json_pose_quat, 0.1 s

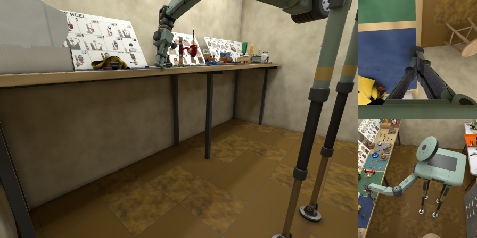R 649 441 803, -23 39 -89, -97 -18 17, 0. Base. Camera -111 862 802, 78 -55 -30, -58 -82 -2
{"arm": {"position": [0.649, 0.441, 0.803], "rotation": [0.075, -0.736, 0.636, 0.220], "gripper": 0.000}, "base": [0.000, 0.000, 0.000]}

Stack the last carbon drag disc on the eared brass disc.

{"arm": {"position": [0.649, 0.441, 0.802], "rotation": [0.074, -0.736, 0.636, 0.221]}}
